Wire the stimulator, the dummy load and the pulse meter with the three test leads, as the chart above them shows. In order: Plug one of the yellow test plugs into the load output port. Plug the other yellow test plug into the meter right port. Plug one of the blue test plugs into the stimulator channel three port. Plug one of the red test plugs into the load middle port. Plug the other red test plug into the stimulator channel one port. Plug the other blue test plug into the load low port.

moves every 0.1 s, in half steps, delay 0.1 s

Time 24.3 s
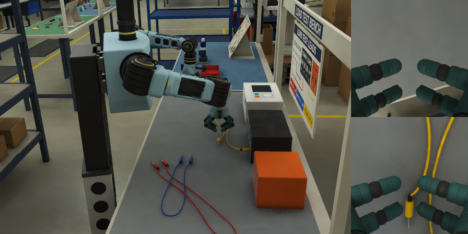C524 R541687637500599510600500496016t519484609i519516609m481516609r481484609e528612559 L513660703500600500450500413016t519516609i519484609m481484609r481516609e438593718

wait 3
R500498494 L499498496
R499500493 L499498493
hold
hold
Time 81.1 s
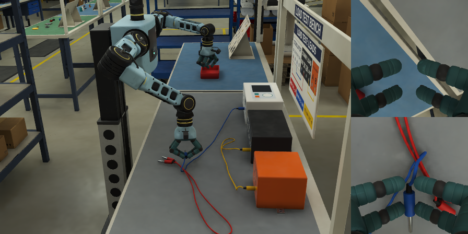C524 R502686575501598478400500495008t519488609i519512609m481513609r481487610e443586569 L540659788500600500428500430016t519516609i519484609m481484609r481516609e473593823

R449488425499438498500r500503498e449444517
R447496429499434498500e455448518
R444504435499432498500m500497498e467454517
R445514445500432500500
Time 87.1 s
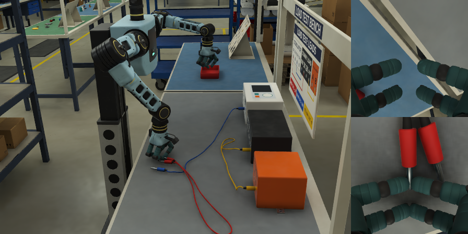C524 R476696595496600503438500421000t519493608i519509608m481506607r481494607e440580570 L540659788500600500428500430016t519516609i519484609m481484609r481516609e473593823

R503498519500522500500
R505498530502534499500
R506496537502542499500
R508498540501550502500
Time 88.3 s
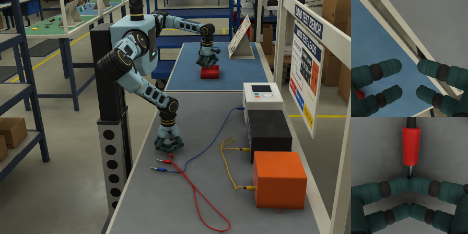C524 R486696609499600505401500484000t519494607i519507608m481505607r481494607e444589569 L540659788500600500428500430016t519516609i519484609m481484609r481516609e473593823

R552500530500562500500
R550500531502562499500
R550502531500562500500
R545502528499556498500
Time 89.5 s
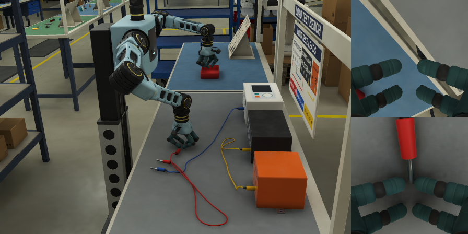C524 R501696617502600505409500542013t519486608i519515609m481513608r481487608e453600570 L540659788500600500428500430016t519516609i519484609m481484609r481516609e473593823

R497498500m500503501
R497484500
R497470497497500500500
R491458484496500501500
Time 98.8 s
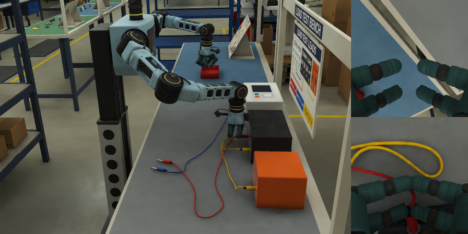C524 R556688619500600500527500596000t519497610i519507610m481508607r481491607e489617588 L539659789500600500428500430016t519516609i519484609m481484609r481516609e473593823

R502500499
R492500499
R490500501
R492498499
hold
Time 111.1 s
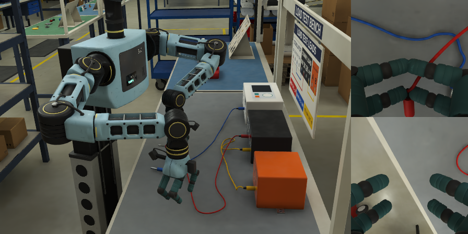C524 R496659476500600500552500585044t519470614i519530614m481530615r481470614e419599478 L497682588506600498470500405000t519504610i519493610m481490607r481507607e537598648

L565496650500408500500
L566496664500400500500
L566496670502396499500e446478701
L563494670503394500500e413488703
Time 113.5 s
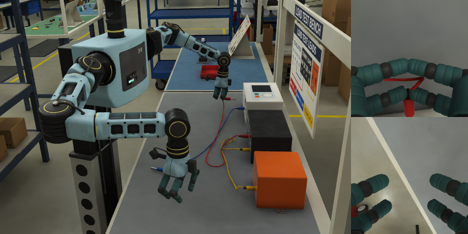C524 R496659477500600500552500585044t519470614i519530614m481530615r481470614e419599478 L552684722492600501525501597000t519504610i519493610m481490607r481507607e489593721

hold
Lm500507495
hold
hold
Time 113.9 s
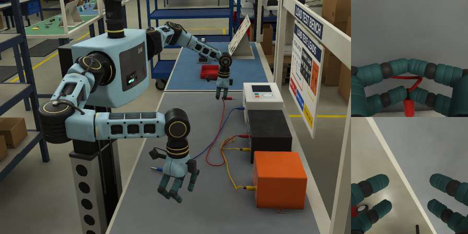C524 R496659477500600500552500585044t519470614i519530614m481530615r481470614e419599478 L553685724492600501519500598000t519504610i519493610m481490607r481507607e490593720

hold
hold
L497498497
hold
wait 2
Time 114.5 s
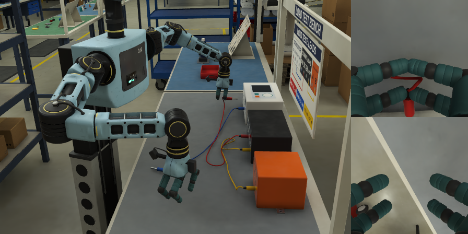C524 R496659477500600500552500585044t519470614i519530614m481530615r481470614e419599478 L553685723492600501519500598000t519504610i519493610m481490607r481507607e490593720

L506504508
L516510513500498497500
L525516520499498496500
L530518519
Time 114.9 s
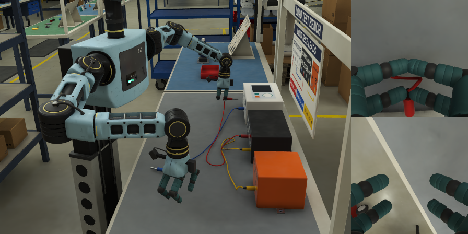C524 R496659477500600500552500585044t519470614i519530614m481530615r481470614e419599478 L554686724493600501519500598000t519504610i519493610m481490607r481507607e491593720

L528514518
L526508509500500497500
L524504503
L520502499
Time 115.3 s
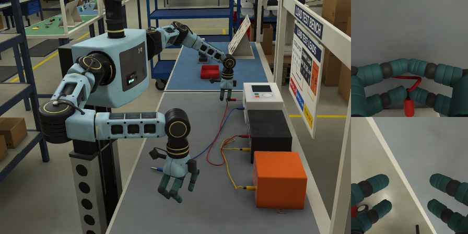C524 R496659477500600500552500585044t519470614i519530614m481530615r481470614e419599478 L559688727494600500518501598000t519504610i519493610m481490607r481507607e498593717

L520500499
L523498496
L526498496
L527498495
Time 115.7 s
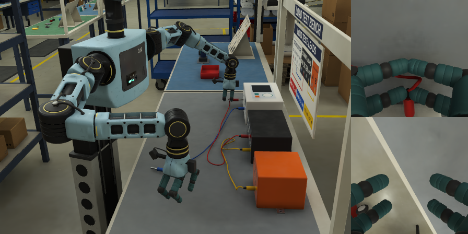C524 R496659477500600500552500585044t519470614i519530614m481530615r481470614e419599478 L563688727494600501518500598000t519504610i519493610m481490607r481507607e501593716

L527498495
L530498495
L530498495
L533498496
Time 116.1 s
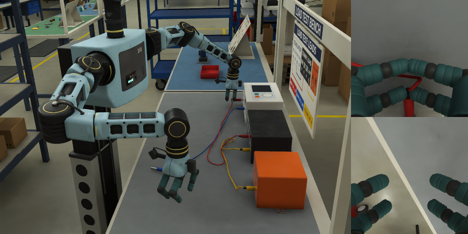C524 R496659477500600500552500585044t519470614i519530614m481530615r481470614e419599478 L566688727494600501518500598000t519504610i519493610m481490607r481507607e505594713

L532498494500500497500
hold
hold
hold
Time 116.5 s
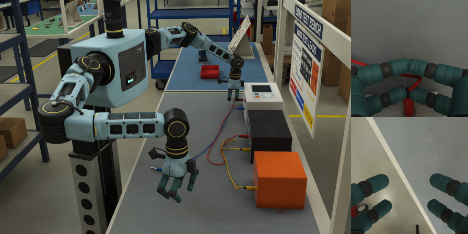C524 R496659477500600500552500585044t519470614i519530614m481530615r481470614e419599478 L568688726495600501518500598000t519504610i519493610m481489608r481507607e508594711

hold
hold
hold
hold
L499498498
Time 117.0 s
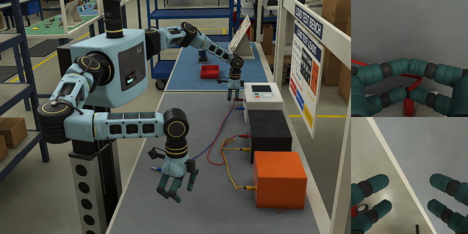C524 R495658477500600500552500585044t519470614i519530614m481530615r481470614e419599478 L568688726495600501518500598000t519504610i519493610m481489608r481507607e508594711

L489498499
hold
hold
L492498499
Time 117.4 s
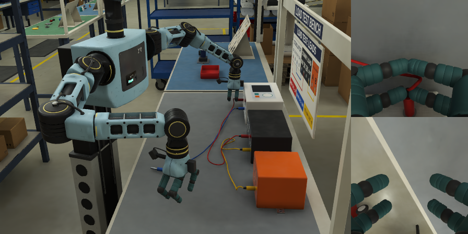C524 R496659477500600500552500585044t519470614i519530614m481530615r481470614e419599478 L568688726495600501518500598000t519504610i519493610m481490608r481507607e506594713

hold
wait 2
Lt500495495i500510492m500506496r500494496
Lt500502498i500502496m500501499r500500499
Lt500509499i500494498m500496501r500507501
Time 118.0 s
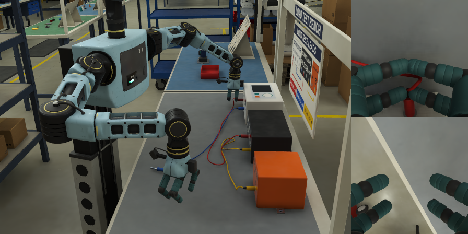C524 R496659477500600500552500585044t519470614i519530614m481530615r481470614e419599478 L568688726495600501518500598000t519504609i519493610m481490607r481507607e506594713

Lt500511500i500490500m500494502r500509502
Lm500494502r500508502
Li500495500m500497501r500507501
Lr500503500
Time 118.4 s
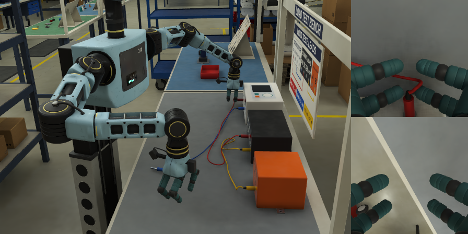C524 R496659477500600500552500585044t519470614i519530614m481530615r481470614e419599478 L567688726495600501518500598014t519515609i519485610m481484609r481515609e505594713

Lr500501500
L497492500r500499500
L494482500
L486464502r500499500
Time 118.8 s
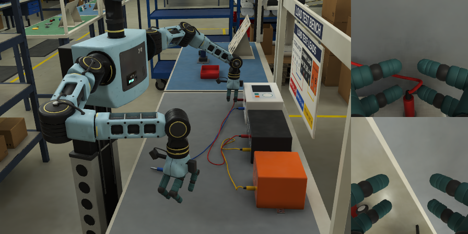C524 R496659477500600500552500585044t519470614i519530614m481530615r481470614e419599478 L567688726495600501518500598015t519516609i519484609m481484609r481517609e505594713

L474450504
L465448493500506500500
L462462474500518500500
L455478444501536502500
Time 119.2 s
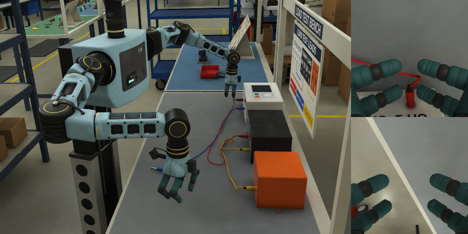C524 R496659477500600500552500585044t519470614i519530614m481530615r481470614e419599478 L564681726495600501519500598015t519516609i519484609m481484609r481516609e499593717

L446490412500556503500
L436494389500572503500
L429494371500582503500
L426494364500586503500
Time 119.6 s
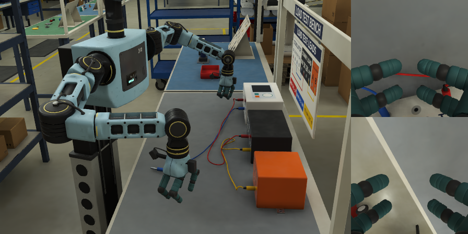C524 R496659477500600500552500585044t519470614i519530614m481530615r481470614e419599478 L556679713495600503547499588015t519516609i519484609m481484609r481516609e490593720

L425496356500590503500
L426496355498590501500
L427496352498590501500
L427496352498590501500e522502492
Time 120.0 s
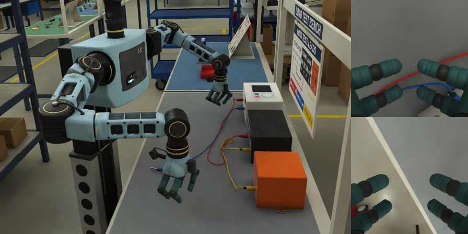C524 R496659477500600500552500585044t519470614i519530614m481530615r481470614e419599478 L545679692497600506582499558015t519516609i519484609m481484609r481516609e486592721

L428496351500592503500e539506488
L427496349500592503500
L428496348500590503500
L428496348500590503500
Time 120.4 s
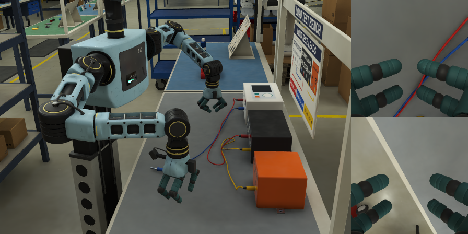C524 R496659477500600500552500585044t519470614i519530614m481530615r481470614e419599478 L533678666500600508600499507015t519516609i519484609m481484609r481516609e494592719

L429496345498590501500
L427496344500590500500
L427496344500590500500
L426498342500590500500e638520366
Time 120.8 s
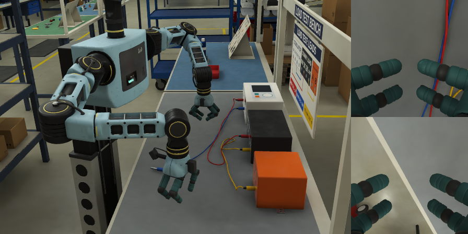C524 R496659477500600500552500585044t519470614i519530614m481530615r481470614e419599478 L523677642504600508592500460015t519516609i519484609m481484609r481516609e512594708

L426496340498592501500e630518342
L425496338498592501500e615518318
L424496336500590500500e595520306
L421496336500590500500e569520294
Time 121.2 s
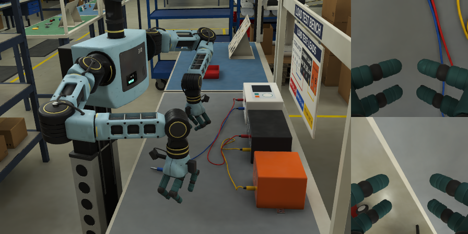C524 R496659476500600500552500585044t519470614i519530614m481530615r481470614e419599478 L514677620507600507567500426015t519516609i519484609m481484609r481516609e528597690

L419496335498590501500e542518293
L417498335497592500500
L417504335497592500500
L415518339497592500500
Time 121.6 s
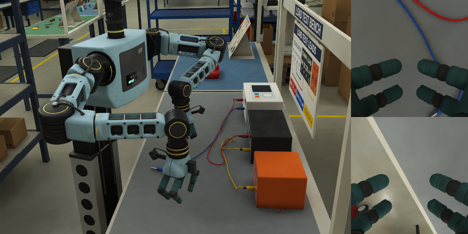C524 R496659476500600500552500585044t519470614i519530614m481530615r481470614e419599478 L502677595510599503525501403016t519516609i519484609m481484609r481516609e537599658

L419538346497590500500
L428548367497582500500
L444552398497566500500
L463540432497546500500
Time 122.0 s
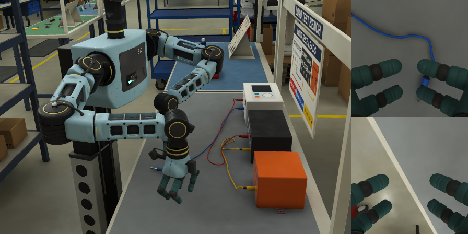C524 R496659476500600500552500585044t519470614i519530614m481530615r481470614e419599478 L491682572510599499479502402016t519516609i519484609m481484609r481516609e532604631

L479526463496526501500
hold
hold
hold
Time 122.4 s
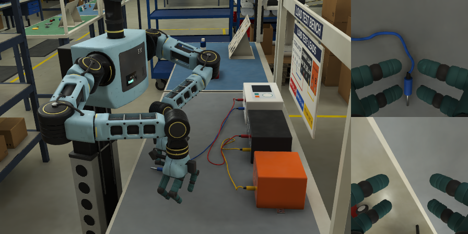C524 R496659476500600500552500585044t519470614i519530614m481530615r481470614e419599478 L487687565510599497464500407016t519516609i519484609m481484609r481516609e527606623

hold
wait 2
L500500506
hold
L500500506
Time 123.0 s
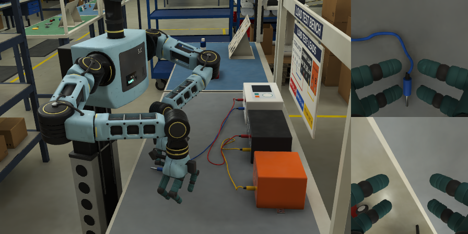C524 R496659476500600500552500585044t519470614i519530614m481530615r481470614e419599478 L487687565510599496464500407016t519516609i519484609m481484609r481516609e527607623

hold
hold
L500516503
L501532504502502499500
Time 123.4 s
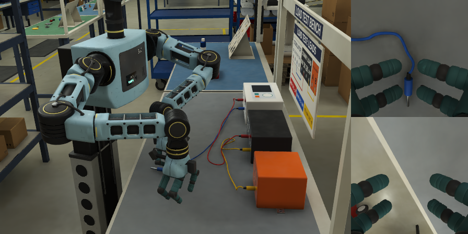C524 R496659476500600500552500585044t519470614i519530614m481530615r481470614e419599478 L487687565510599496464500407016t519516609i519484609m481484609r481516609e528607623

L501544504
L503546503
L501540504
L500534503
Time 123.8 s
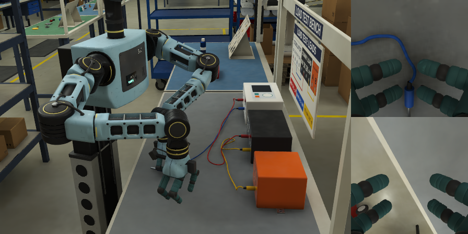C524 R496659476500600500552500585044t519470614i519530614m481530615r481470614e419599478 L488694565510599497463501407016t519516609i519484609m481484609r481516609e526610622

hold
hold
hold
Lt500495500i500505500m500504501r500496501
L498506504
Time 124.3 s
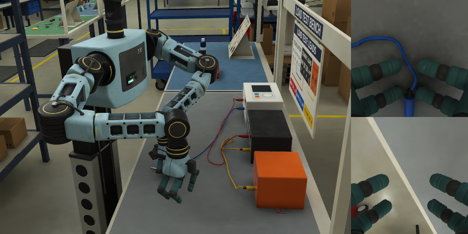C524 R496659476500600500552500585044t519470614i519530614m481530615r481470614e419599478 L488696565510599497463501407016t519516609i519484609m481484608r481516608e526611622

Lt500495500i500505500m500504501r500496501
Lt500495500i500505500m500504501r500496501
Lt500495500i500505500m500504501r500496501
Lt500495500i500505500m500504501r500496501
